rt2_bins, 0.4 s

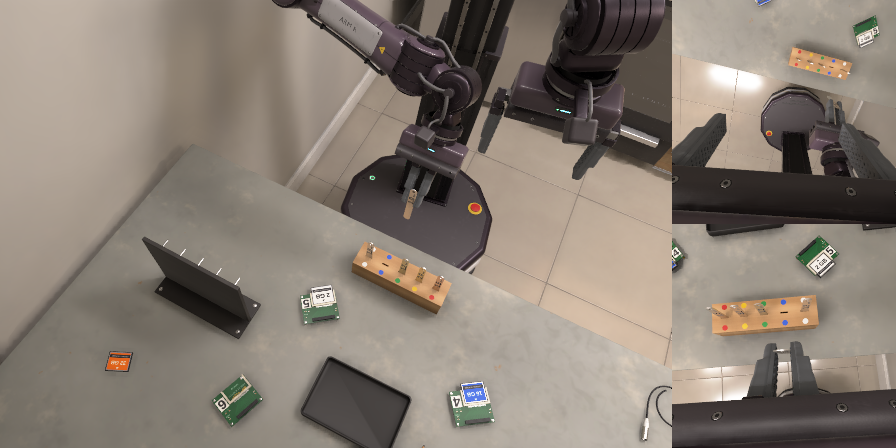R 442 -10 183, 50 -8 -86, -16 -99 0, 12. L 504 122 446, 0 0 -100, 0 -100 0, 110. Base. Camera 968 9 962, -48 -15 -87, -33 94 2

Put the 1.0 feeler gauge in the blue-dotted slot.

0 164 122 104 129 128 128 255 128 128 128 128 128 128 0 128 128 128
